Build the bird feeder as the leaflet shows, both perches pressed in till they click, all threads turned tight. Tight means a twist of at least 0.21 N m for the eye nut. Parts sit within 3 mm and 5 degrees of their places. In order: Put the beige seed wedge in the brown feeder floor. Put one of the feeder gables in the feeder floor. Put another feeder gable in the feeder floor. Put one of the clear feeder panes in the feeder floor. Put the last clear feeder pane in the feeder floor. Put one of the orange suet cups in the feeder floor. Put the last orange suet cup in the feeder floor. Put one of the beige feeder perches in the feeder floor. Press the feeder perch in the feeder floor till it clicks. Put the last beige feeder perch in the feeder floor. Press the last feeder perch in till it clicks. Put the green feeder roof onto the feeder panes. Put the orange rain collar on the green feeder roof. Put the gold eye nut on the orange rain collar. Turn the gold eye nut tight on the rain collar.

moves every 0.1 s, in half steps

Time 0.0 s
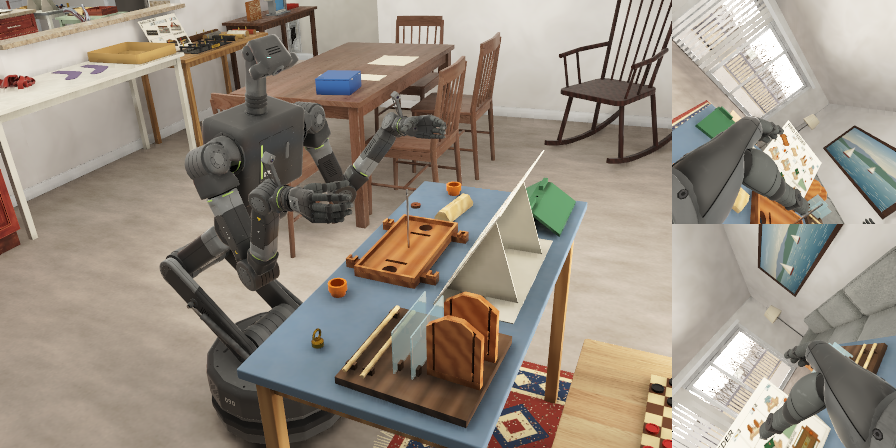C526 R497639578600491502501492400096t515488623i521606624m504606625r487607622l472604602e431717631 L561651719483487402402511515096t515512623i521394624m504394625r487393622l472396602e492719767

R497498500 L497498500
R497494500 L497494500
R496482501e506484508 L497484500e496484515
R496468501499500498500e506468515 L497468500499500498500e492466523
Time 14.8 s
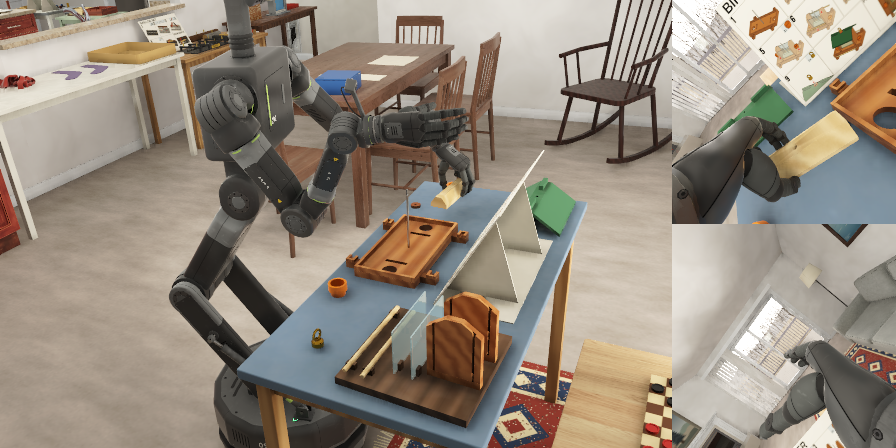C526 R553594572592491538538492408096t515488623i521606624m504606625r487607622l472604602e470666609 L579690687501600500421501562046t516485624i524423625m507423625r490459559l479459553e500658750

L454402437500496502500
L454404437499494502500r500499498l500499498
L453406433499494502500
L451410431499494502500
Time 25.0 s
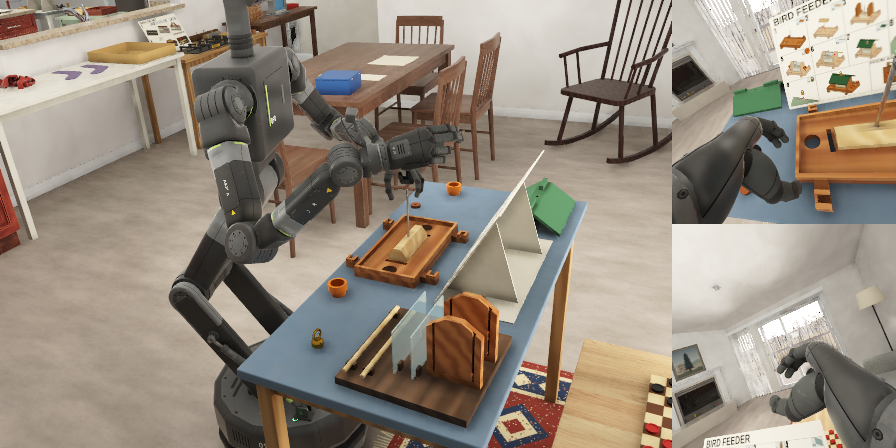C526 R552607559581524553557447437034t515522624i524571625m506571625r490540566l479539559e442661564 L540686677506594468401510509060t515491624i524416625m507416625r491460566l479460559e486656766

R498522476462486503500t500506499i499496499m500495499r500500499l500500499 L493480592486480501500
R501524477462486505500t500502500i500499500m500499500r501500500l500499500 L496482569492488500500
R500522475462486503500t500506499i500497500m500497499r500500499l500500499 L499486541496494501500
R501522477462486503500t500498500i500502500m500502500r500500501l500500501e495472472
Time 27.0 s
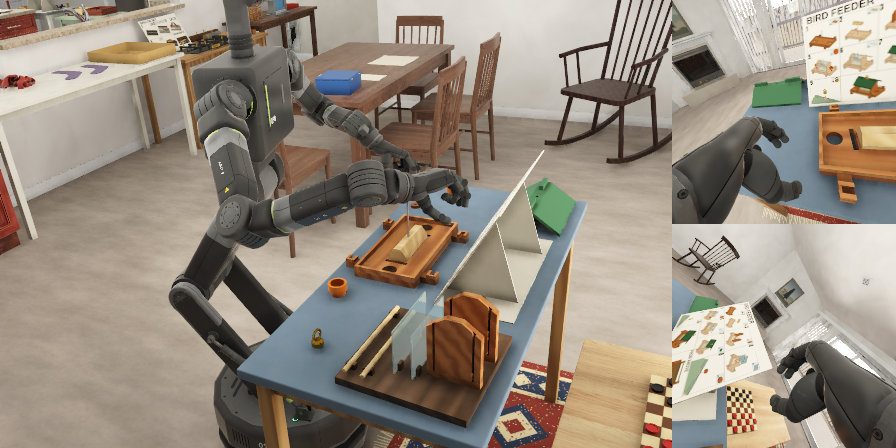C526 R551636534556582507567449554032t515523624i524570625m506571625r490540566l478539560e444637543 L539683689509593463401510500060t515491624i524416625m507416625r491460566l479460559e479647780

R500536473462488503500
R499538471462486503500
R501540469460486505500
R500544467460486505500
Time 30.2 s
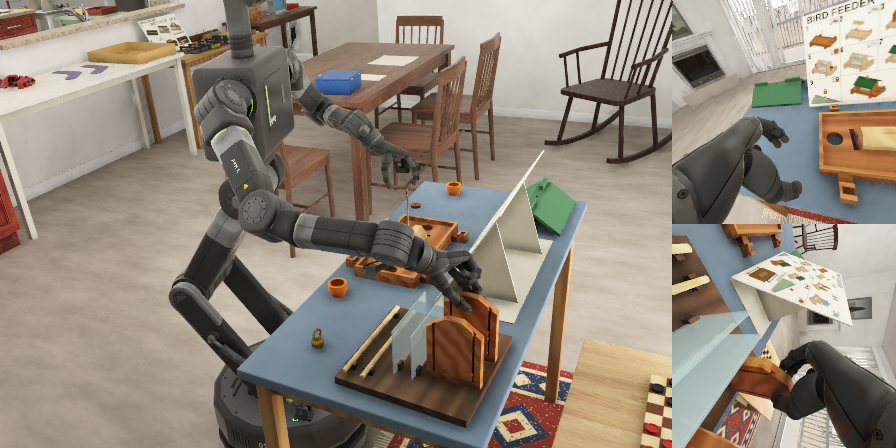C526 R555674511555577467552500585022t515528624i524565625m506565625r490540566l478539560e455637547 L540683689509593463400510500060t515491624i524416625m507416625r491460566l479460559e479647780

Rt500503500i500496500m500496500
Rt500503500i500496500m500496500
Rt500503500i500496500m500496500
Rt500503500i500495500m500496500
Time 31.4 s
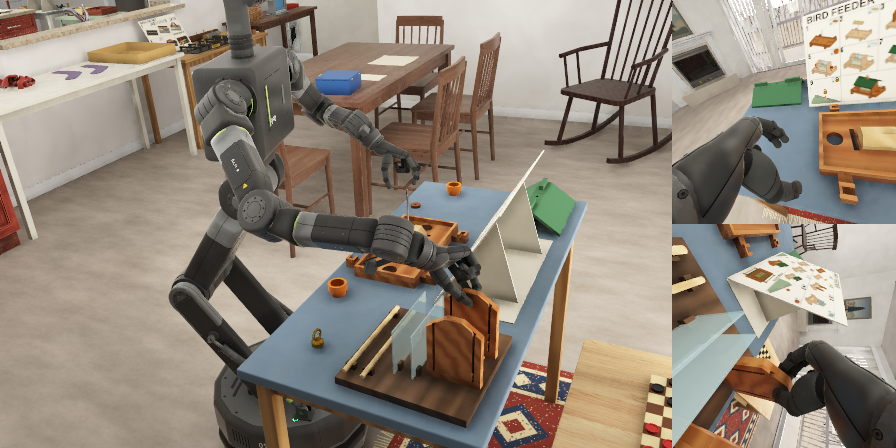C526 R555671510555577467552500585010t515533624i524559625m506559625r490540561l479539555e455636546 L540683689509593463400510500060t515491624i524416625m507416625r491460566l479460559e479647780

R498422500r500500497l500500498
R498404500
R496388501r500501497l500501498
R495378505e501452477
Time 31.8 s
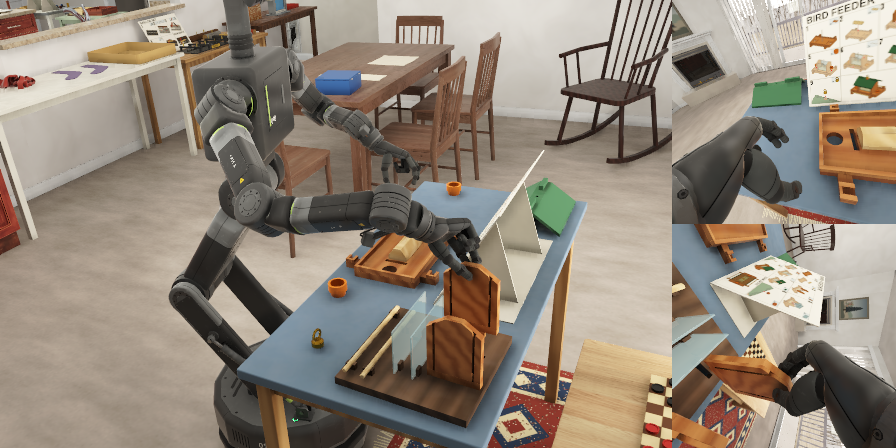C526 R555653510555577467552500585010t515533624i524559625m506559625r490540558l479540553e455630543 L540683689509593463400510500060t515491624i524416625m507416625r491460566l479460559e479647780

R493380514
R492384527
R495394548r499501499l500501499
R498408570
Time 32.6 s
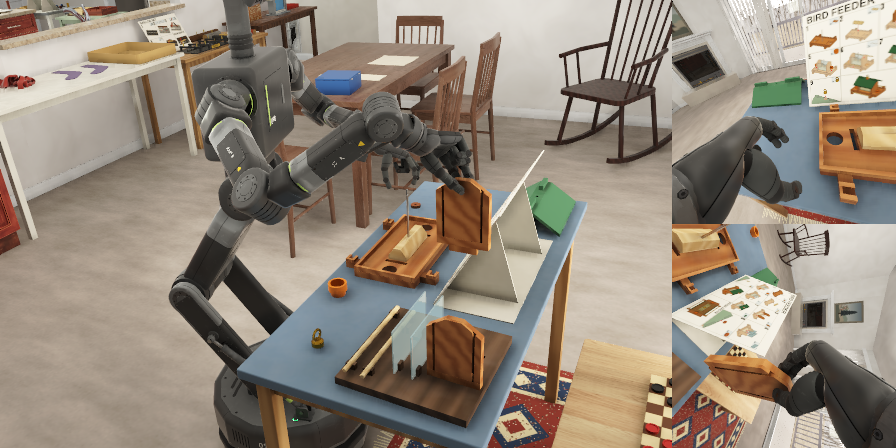C526 R555620534555577467552500586010t515533624i524559625m506559625r490543556l478542551e455622540 L540683689509593463400510500060t515491624i524416625m507416625r491460566l479460559e479647780

R508486619
R506492622500498500500
R506498620
R504502620
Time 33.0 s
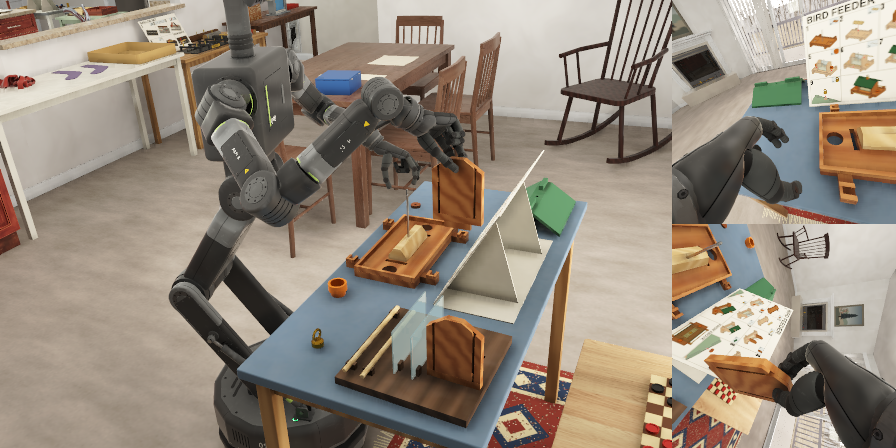C526 R556619558555577467551501586010t516533624i524559625m506559625r490543556l478542550e459625543 L540683689509593463400510500060t515491624i524416625m507416625r491460566l479460559e479647780

R503508618
R502512621
R501516617
R499520617
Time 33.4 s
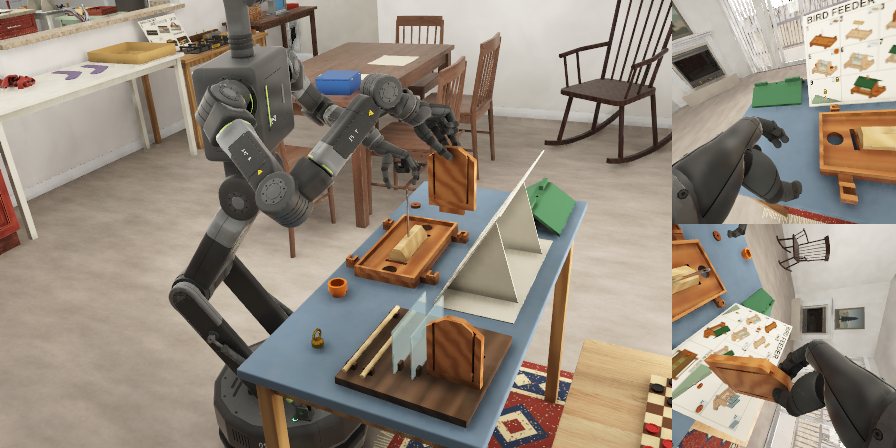C526 R557621581555577467551501586010t516533624i524559625m506559625r490543556l478542550e466629548 L540683689509593463400510500060t515491624i524416625m507416625r491460566l479460559e479647780

R497524616500498500500
R495528616
R492532615
R489536611502498500500
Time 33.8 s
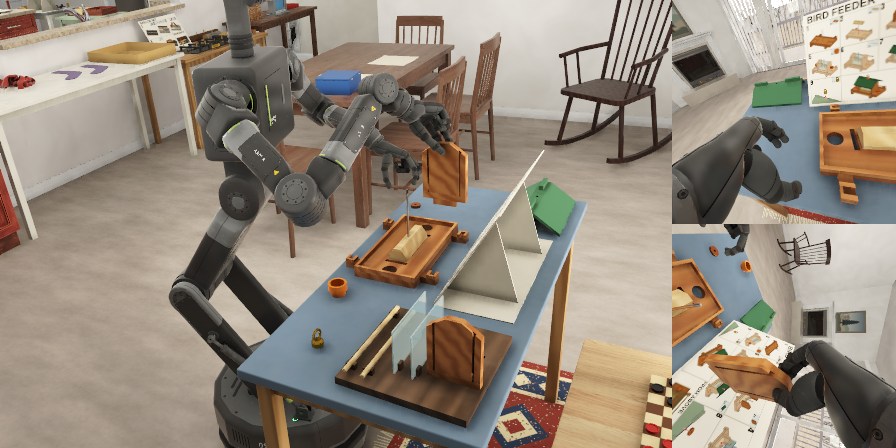C526 R557627604555577467551501586010t516533624i524559625m506559625r490543556l478542550e474633556 L540683689509593463400510500060t515491624i524416625m507416625r491460566l479460559e479647780

R487540610
R486546606
R482552605
R480558599
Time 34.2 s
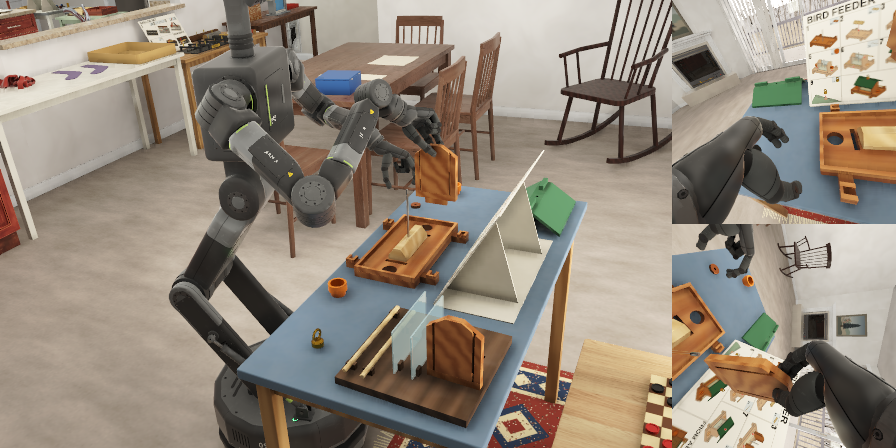C526 R555636625555577468550500587010t516533624i524559625m506559625r490543556l478542550e480640567 L540683689509593463400510500060t515491624i524416625m507416625r491460566l479460559e479647780

R477564594
R476572588500498498500
R475578576
R475584559
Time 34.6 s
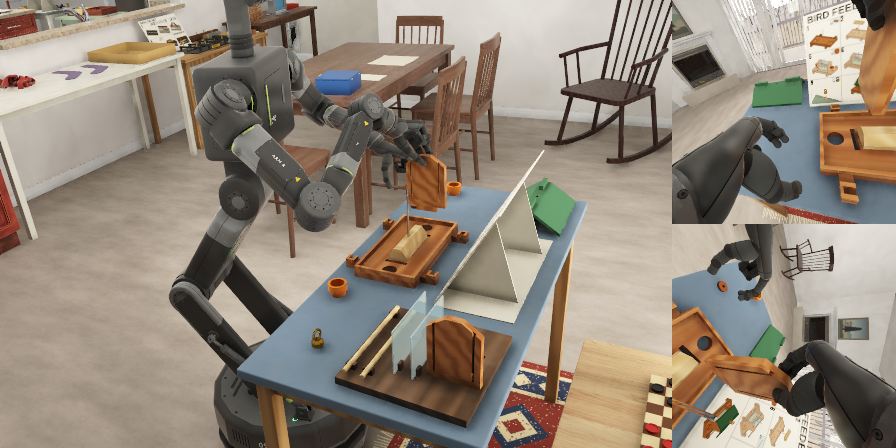C526 R551650643556576468550500587010t516533624i524559625m506559625r490543556l478542550e480648578 L540683689509593463400510500060t515491624i524416625m507416625r491460566l479460559e479647780

R479578540
R488562519
R495540505
hold
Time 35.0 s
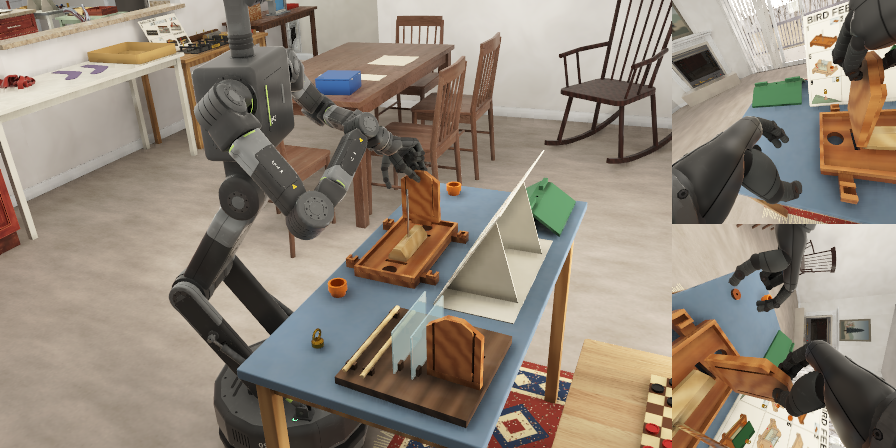C526 R548662649556576468549500587010t516533624i524559625m506559625r490543556l478542550e475655581 L540683689509593463400510500060t515491624i524416625m507416625r491460566l479460559e479647780

hold
hold
hold
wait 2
R499498496
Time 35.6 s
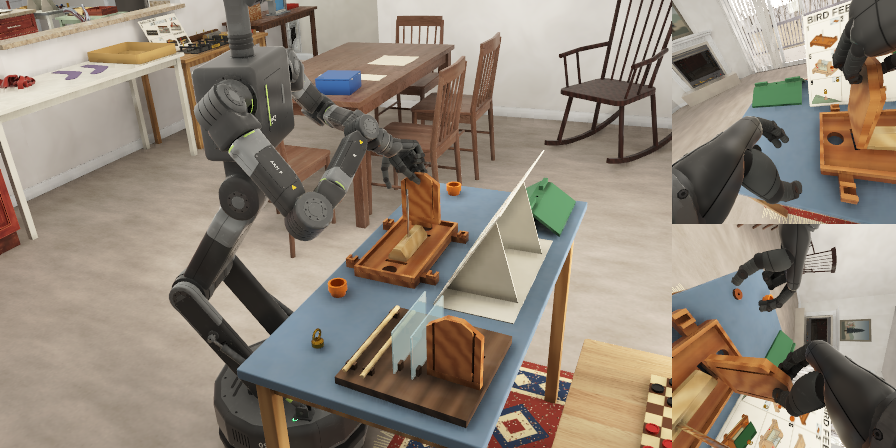C526 R548664649556576468549500587010t516533624i524559625m506559625r490543556l478542550e474655581 L540683689509593463400510500060t515491624i524416625m507416625r491460566l479460559e479647780

hold
Ri497487495
R498498499
hold
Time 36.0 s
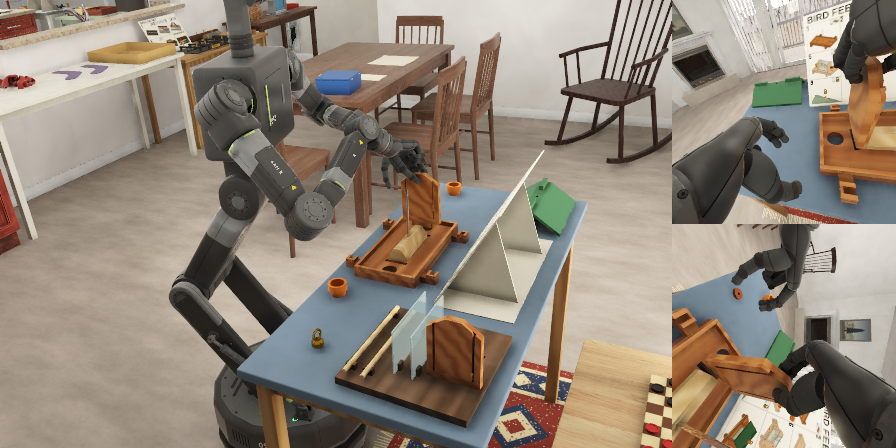C526 R548664648556576468549500587010t516533624i523559625m506559625r490543556l478542550e474655581 L540683689509592463400510500060t515491624i524416625m507416625r491460566l479460559e479647780

hold
R497500497501498504500
R495500495501496506500
R497498495501496504500
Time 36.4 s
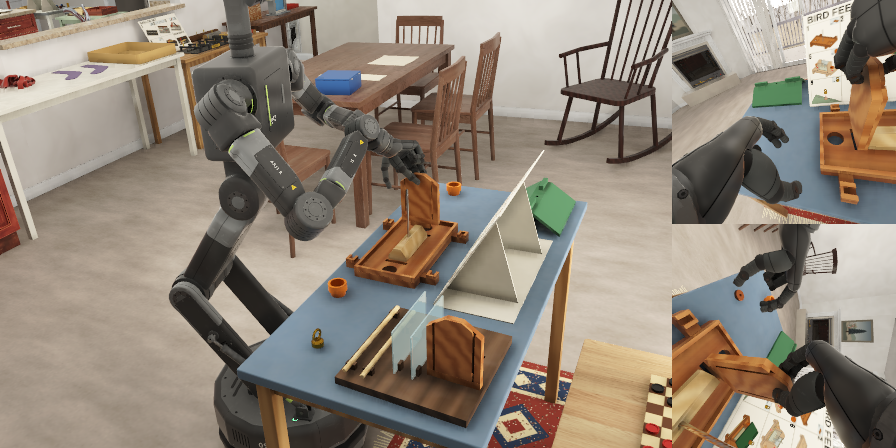C526 R548664648555578469548501588010t516533624i523559625m506558625r490543556l478542550e474655580 L540683689509593463400510500060t515491624i524416625m507416625r491460566l479460559e479647780

R497498497
hold
hold
hold
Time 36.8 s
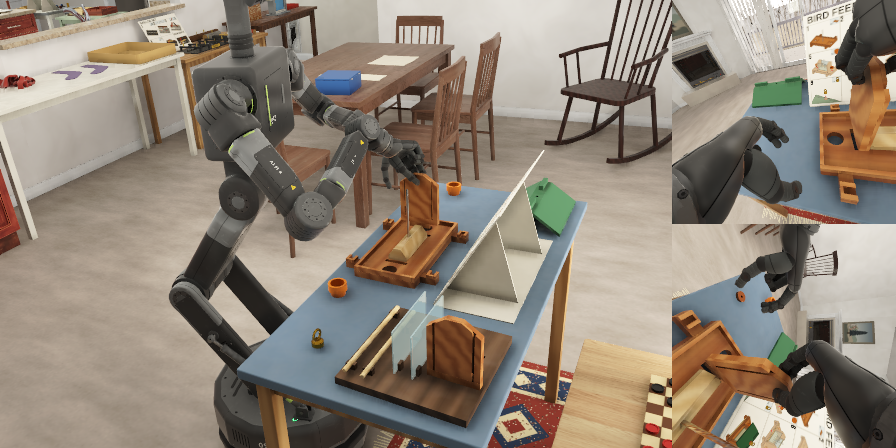C526 R547664648555578470547501588010t516533624i523559625m506558625r490543556l478542550e474654580 L540683689509592463400510500060t515491624i524416625m507416625r491460566l479460559e479647780

hold
hold
R500500498
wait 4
R498498500502498500500
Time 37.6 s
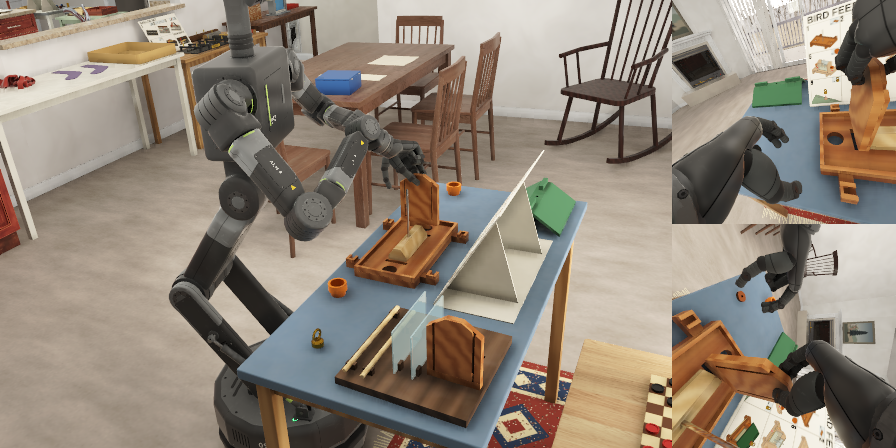C526 R548664648555578470547501588010t516533624i523559625m506558625r490543556l478542550e474655580 L540683689509592463400510500060t515491624i524416625m507416625r491460566l479460559e479647780

R500500500502496500500
R500502498
R500504498t501523491
R498506499
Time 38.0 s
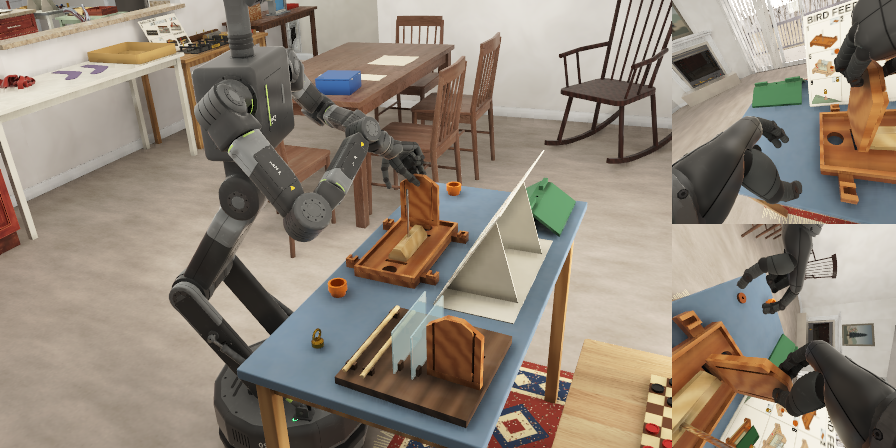C526 R548665649555578471546500589010t515533624i523559625m506559625r490543556l478542550e474655579 L540683689509593463400510500060t515491624i524416625m507416625r491460566l479460559e479647780

R500506498
R500506498
R500508498
R497510497
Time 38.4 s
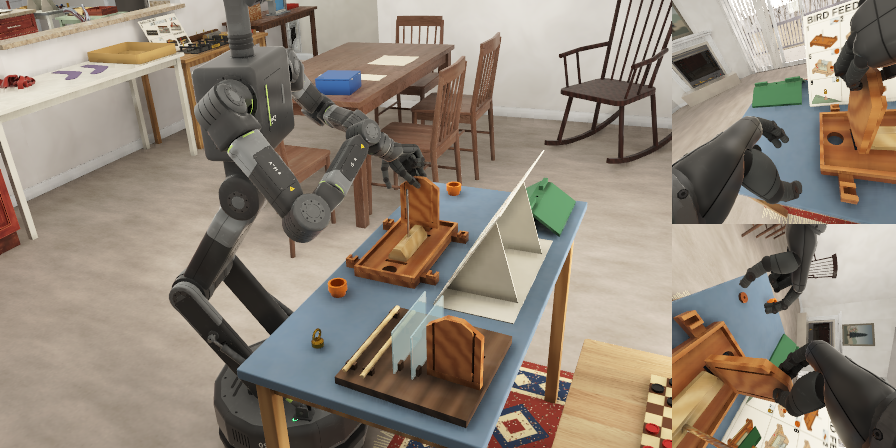C526 R548667649555578471546500589010t515533624i523559625m506559625r490543556l478542550e473655579 L540683689509592463400510500060t515491624i524416625m507416625r491460566l479460559e479647780

R497510497
R497510497
R500510498
R500510498
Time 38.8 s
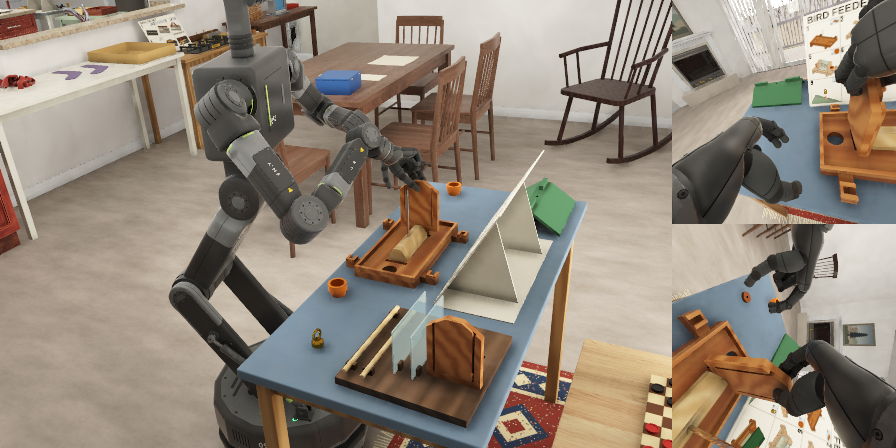C526 R547670648555578471546500589010t515533624i523559625m506559625r490543556l478542550e472656579 L540683689509592463400510500060t515491624i524416625m507416625r491460566l479460559e479647780

R500508498
R500508498
R500506498500500500500
R498508499
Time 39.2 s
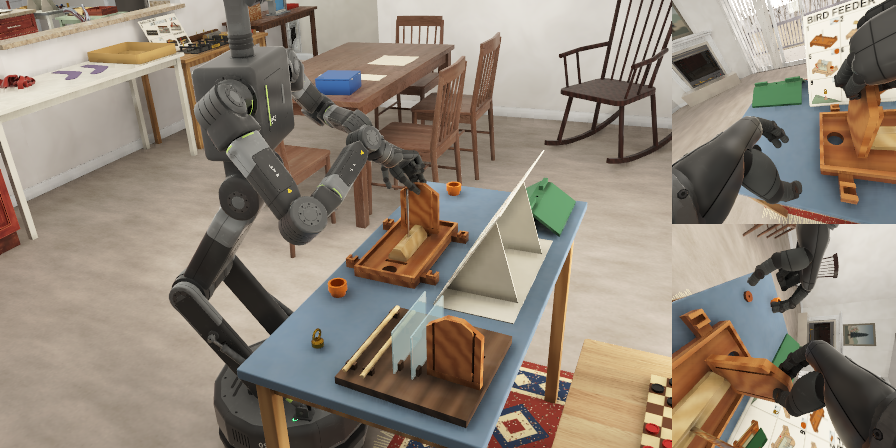C526 R548671648555578471546500589010t515533624i523559625m506559625r490543556l478542550e471657579 L540683689509592463400510500060t515491624i524416625m507416625r491460566l479460559e479647780

R498508499
R498508499
R500508498
R500508498
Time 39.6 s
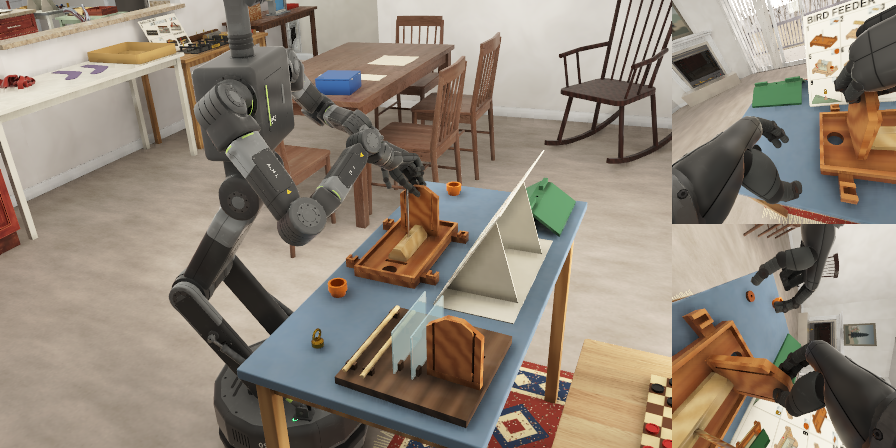C526 R547674648555578471546500589010t515533624i523559625m506559625r490543556l478542550e470657579 L540683689509592463400510500060t515491624i524416625m507416625r491460566l479460559e479647780

R499508496
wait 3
Rt501512497i499493498m500494498
R500498498t499500500i500499500m500499500
Rt500499500i500501500m500501500
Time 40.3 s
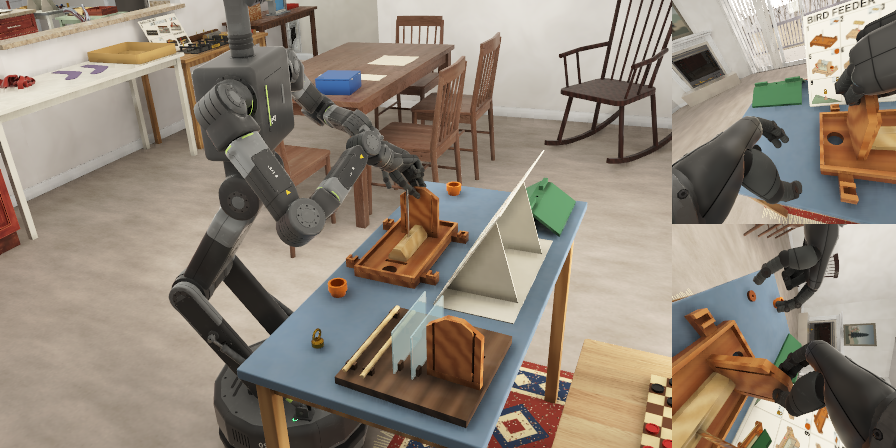C526 R547674648555578471546500589012t515532624i523559626m506559625r490543556l478542550e470658579 L540683689509592463401510500060t515491624i524416625m507416625r491460566l479460559e479647780

Rt500499500i500502500m500502500
Rt500499500i500502500m500502500
Rt500498500i500503500m500503500
Rt500496500i500505500m500505500r500498504l500498503
Rt500497500r500499503l500499503
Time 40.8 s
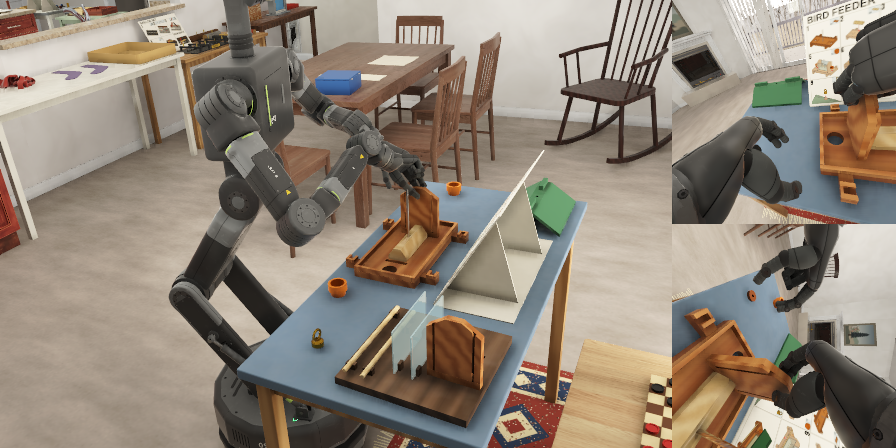C526 R547674648555578471546500589019t515529624i523563626m506563625r490543556l478542551e470658579 L540683689509592463400510500060t515491624i524416625m507416625r491460566l479460559e479647780

Rr500498507l501498506
R496490501r500500504l501499503
R490474502r500500504
R490452492502504500500r500500502l500500502
